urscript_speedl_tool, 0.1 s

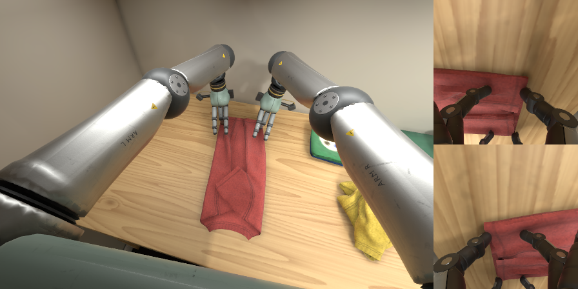R 183 571 567, -21 98 -1, -16 -4 -99, 41, tips 0 -30 145, 23 103 129, 0 29 147, -23 103 129. L 35 569 590, 19 98 -8, 18 4 98, 41, tips 0 30 145, 23 -102 129, 0 -29 147, -23 -102 129. Base. Head 10 52. Camera 600, 0 79 61, 100 0 0

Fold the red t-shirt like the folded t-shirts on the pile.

speedl(in_tool([0.000, 0.000, 0.000, 0.00, 0.00, 0.00]), a=5) # right
rq_move(172) # right
set_thumb([0.000, 0.000, 0.000]) # right
set_index([0.000, 0.000, 0.000]) # right
set_middle([0.000, 0.000, 0.000]) # right
set_ring([0.000, 0.000, 0.000]) # right
speedl(in_tool([-0.003, -0.004, 0.004, 0.00, 0.00, 0.00]), a=5) # left
rq_move(171) # left
set_thumb([0.000, 0.000, 0.000]) # left
set_index([0.000, 0.000, 0.000]) # left
set_middle([0.000, 0.000, 0.000]) # left
set_ring([0.000, 0.000, 0.000]) # left
set_base([0.000, 0.000, 0.00])
set_head([0.00, 0.00])
